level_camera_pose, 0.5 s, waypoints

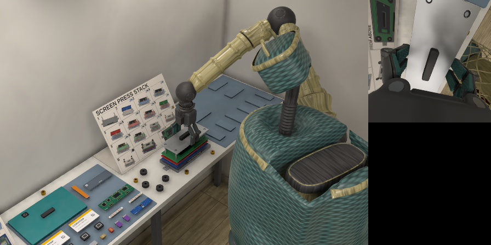R 17 1205 1533, 0 100 0, 76 0 -65, 92. Base. Camera 1306, 1 59 81, 100 -1 0
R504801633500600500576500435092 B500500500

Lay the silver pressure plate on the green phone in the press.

R504805633500600500576500435080
